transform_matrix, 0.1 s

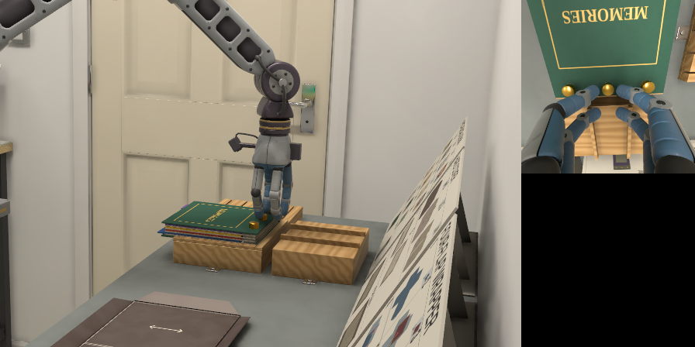R 559 -570 917, 0 0 -100, 100 -2 0, 23, tips 19 -19 147, 18 20 147, -18 19 147, -18 -19 146. Camera -889 -939 1304, 94 26 -21, 27 -96 4
matrix: 0.022 1.000 0.001 0.559 1.000 -0.022 -0.002 -0.570 -0.002 0.002 -1.000 0.917; gripper: 0.023; thumb: 0.019 -0.019 0.147; index: 0.018 0.020 0.147; middle: -0.018 0.019 0.147; ring: -0.018 -0.019 0.146

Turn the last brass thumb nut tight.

matrix: -0.474 0.881 0.002 0.568 0.881 0.474 -0.001 -0.568 -0.002 0.002 -1.000 0.917; middle: -0.018 0.018 0.147; ring: -0.018 -0.019 0.147
